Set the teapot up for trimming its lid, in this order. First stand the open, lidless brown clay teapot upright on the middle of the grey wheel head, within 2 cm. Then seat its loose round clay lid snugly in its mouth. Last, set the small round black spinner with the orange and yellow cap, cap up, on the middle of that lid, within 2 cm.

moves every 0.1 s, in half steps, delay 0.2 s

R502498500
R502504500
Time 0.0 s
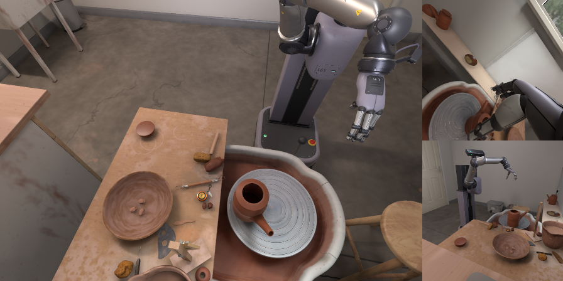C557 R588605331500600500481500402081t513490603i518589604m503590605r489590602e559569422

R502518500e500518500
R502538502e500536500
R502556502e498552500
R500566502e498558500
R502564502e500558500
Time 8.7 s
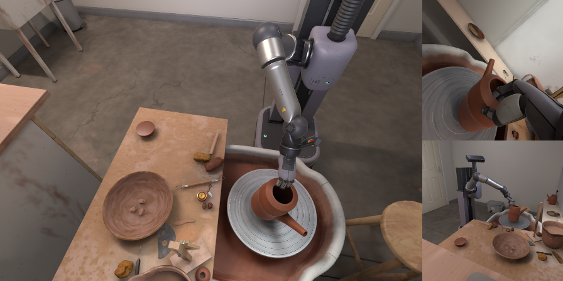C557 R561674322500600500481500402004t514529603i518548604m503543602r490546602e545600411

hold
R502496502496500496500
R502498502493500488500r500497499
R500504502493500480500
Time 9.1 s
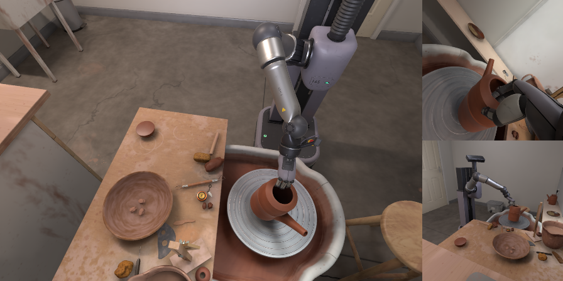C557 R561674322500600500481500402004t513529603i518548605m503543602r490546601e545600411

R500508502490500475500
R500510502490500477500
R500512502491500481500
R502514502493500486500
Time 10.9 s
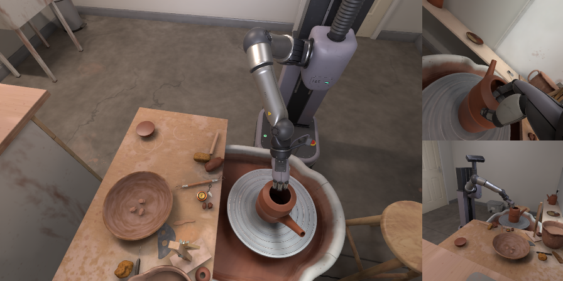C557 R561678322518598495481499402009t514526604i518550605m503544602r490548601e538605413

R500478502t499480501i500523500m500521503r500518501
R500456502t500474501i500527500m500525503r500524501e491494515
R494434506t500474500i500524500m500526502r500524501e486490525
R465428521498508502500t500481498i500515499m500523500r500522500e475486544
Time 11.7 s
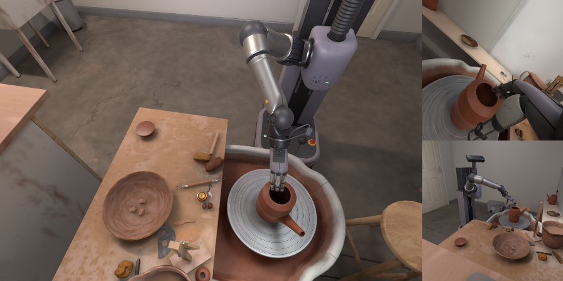C557 R555667325517598494477498403081t512490603i518586605m503587605r489588603e535602419

R373506571500528504500r500501500e454514582
R373512571500528504500e456522579
R373518571500530504500e461524575
R373520571502530504500e463528573
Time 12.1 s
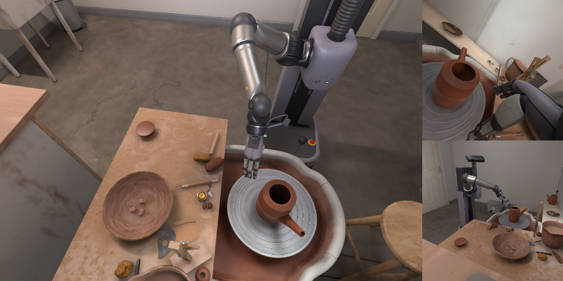C557 R536666336514599491463497407081t513489603i518589604m503589605r489590602e528602432

R373522571502530504500
R373524571500530504500
R373524571500530506500
R373526571500530506500
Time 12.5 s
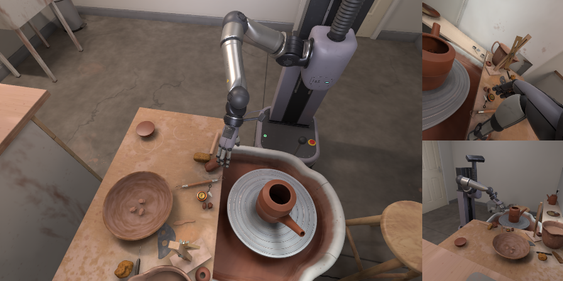C557 R516669346511599489449496414081t513489603i518589604m503589605r489590602e522606443

R373526571502530504500e508484527
R373524571502530504500e521464509
R371522572500532506500e524458498
R371518572500532506500e516474495
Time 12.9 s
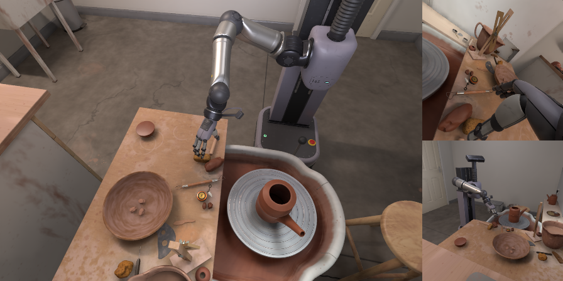C557 R496673357508599488436496423081t513489603i518589604m503589605r489590602e519610452

R369520572500532506500e509484487
R369522572500530506500e505494480
R371522572500530506500e500502474
R371522570500530506500e490520479
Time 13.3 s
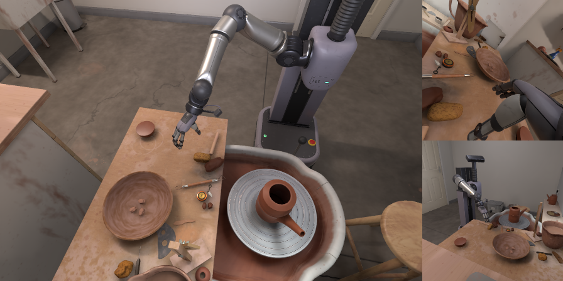C557 R476677368504599487425494435081t513489603i518589604m503589605r489590602e522605451

R371520570500532506500
R371522572500532506500
R371522570500530506500
R373522569500530504500
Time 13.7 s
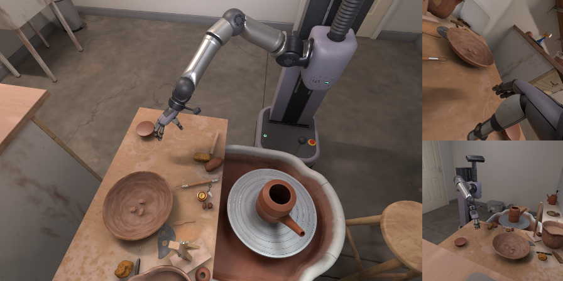C557 R455681379499599487415493447081t513489603i518589604m503589605r489590602e521607448

R373524569500530504500
R381522567500528504500
R394520562500526504500
R427512545500518504500
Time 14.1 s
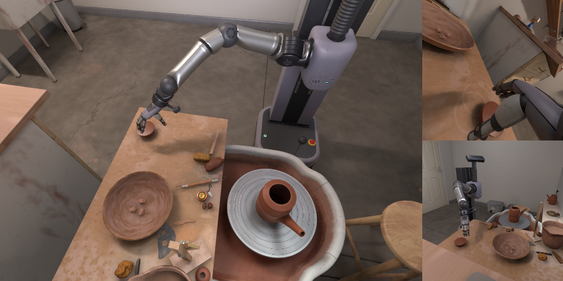C557 R435684389496599488408491461081t513489603i518589604m503589605r489590602e516618448

R460506529
hold
hold
hold
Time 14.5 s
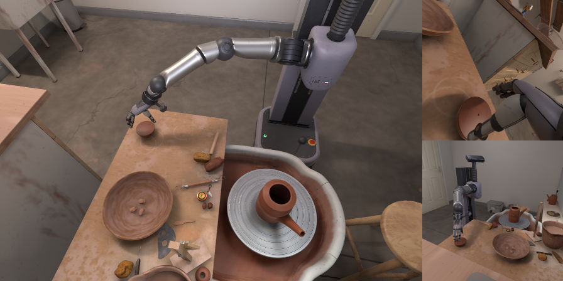C557 R424687396493599489405490470081t513489603i518589604m503589605r489590602e513630444

hold
hold
hold
hold
R504498500
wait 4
Rt500497499i500504498m500502499
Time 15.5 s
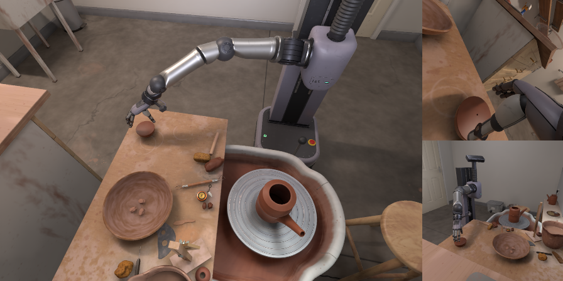C557 R424687396493599489405490470081t513489603i518589604m503589605r489590602e513630443

Rt500491495i500511494m500507496r500504498
Rt500484491i500516490m500512493r500508495
Rt499483488i500519486m500517488r500516489
Rt499488490i500515488m500512491r500517488
Ri500506493m500510492r500512491
Ri500504496r500507494
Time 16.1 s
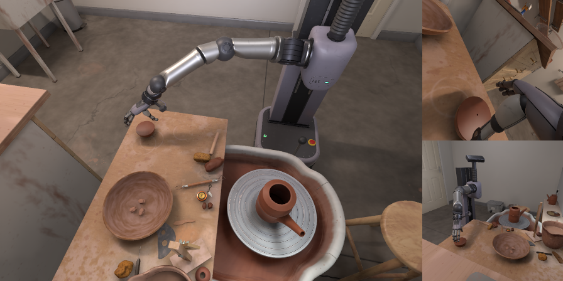C557 R424687396493599489405490470081t512473594i518605596m503603596r489601595e513630443

Rt501499499
R504502500t501502502i500496503m500496504r500495504
R504516498t501509508i500488509m500488509r500488509
R506532498t500511509i500488509m500488509r500488509
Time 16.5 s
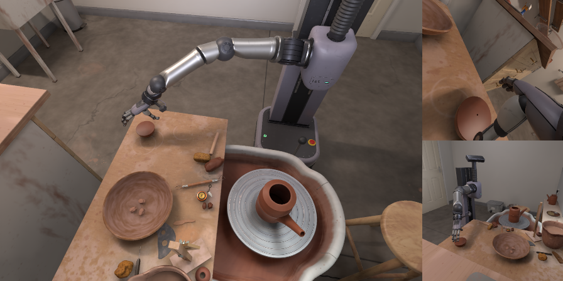C557 R424687396493599489405490470081t512469590i518610590m503610591r489611588e513630443

R506544498t500510507i500495504m500495504r500495504
R506550498i500497502m500498502r500496503
R506544500t500498498i500498501m500499500
R504534500t500494496i500497502m500497502
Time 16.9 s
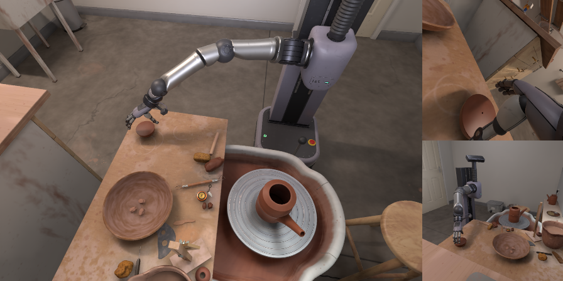C557 R424692396493599489405490470081t512480598i518599598m503600599r489600596e513632443

Rt500500499
Rt500503502
hold
Rt500503502
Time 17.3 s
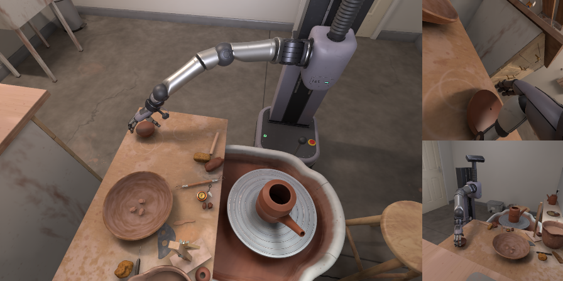C557 R424697395493599489405490470081t513478596i518597600m503597601r489597598e513635441

Rt500504501i500496501m500498500
Rt500499499i500500499m500500499
Rt500502501i500496502m500495502r500495503
Rt500509505i500492505m500489504r500487504
Ri500492505
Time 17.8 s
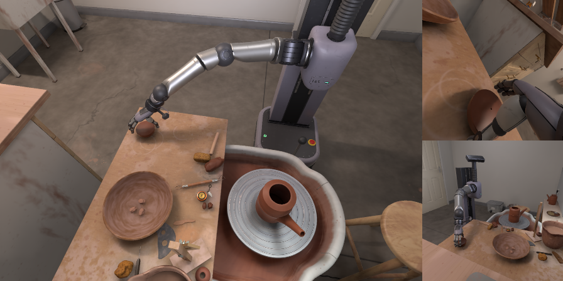C557 R424697395493599489405490470081t513483599i518595600m503596601r489597598e513635441

Rt500509504i500489503m500490502r500489502
Rt500511502i500489501m500493501r500494500
Rt500499499i500495500m500499500r500495500
Rt500503501i500500501m500498501r500499500
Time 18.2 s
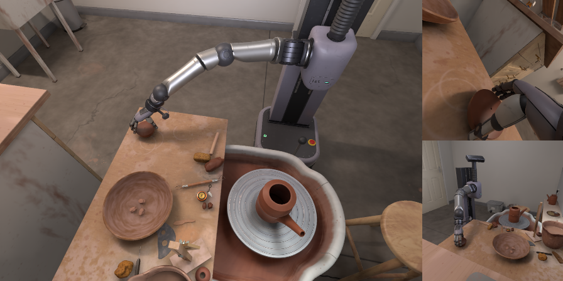C557 R424697395493599489405490470081t512490603i518584605m503586605r489584602e513635441

Rt500510503i500497502m500497501r500498500
Rt500519504i499492502m500495500
Rt500519504i499490502m500494500
Rm500493500r500497501
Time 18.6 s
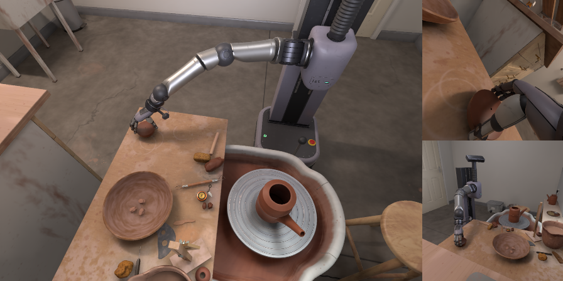C557 R424697395493599489405490470081t513490603i518583606m503585606r489582602e513635441

Ri500490501
hold
Rm501493500r501498500
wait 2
Rt499509502i500496501m500497500r500499500
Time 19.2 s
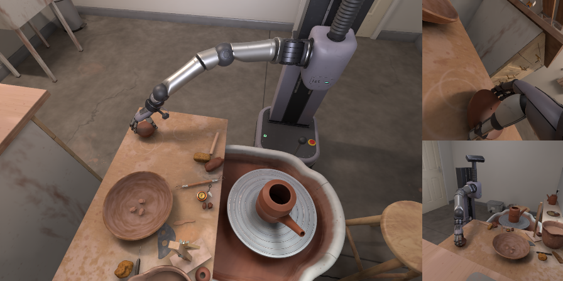C557 R424697395493599489405490470080t513491604i518583606m503585605r489582602e513635441

Rt500501500i499500500m499500500r499500500
Rt500499499i500502500m500502500r500501500
Rt500497499i500502500m500503500r500503500
Rt500496498i500503499m500504500r500504500
Rt500492496i500509496m500509497r500512497
Ri500511495m500509496r500512496
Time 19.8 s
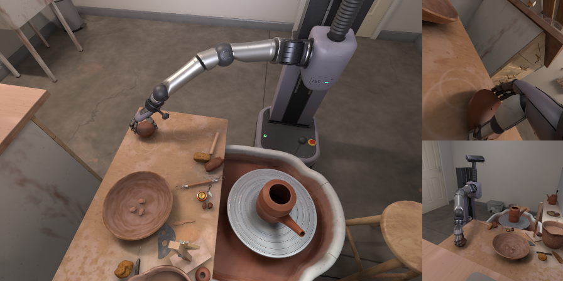C557 R424697395493599489405490470081t513489603i518585605m503587605r489584602e513635441

Rt500496498i500510495
Ri500507496
Ri500504497
Ri500504497
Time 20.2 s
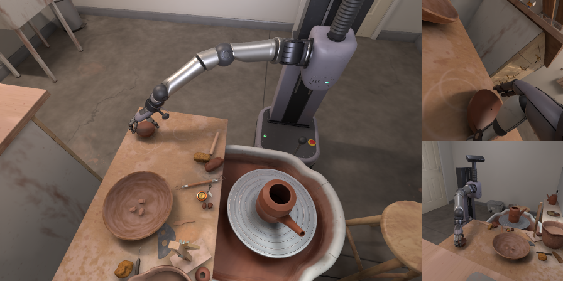C557 R424697395493599489405490470081t513482599i518592603m503596602r489596599e513635441

R502500500i500504497
Ri500504497
Ri500503498
Ri500503498
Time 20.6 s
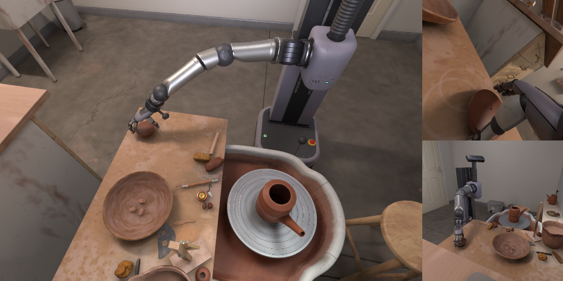C557 R424697395493599489405490470081t513482600i518593602m503597601r489597598e513635441

R504498502i500503498
Ri500503498
Ri500503498
Ri500503498
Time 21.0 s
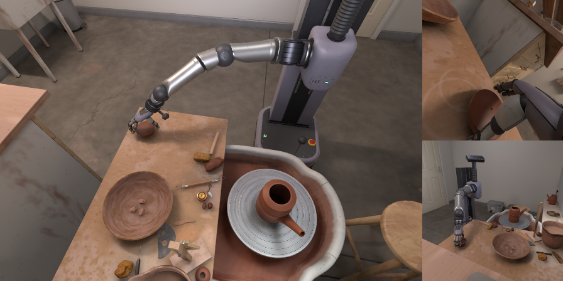C557 R424698395493599489405490470081t513482600i517593602m503597601r489597598e513635441

R502498500i500503498
Ri500503498
Ri500503498
Ri500504498
Rt500510504i500488503m500492504r501492504
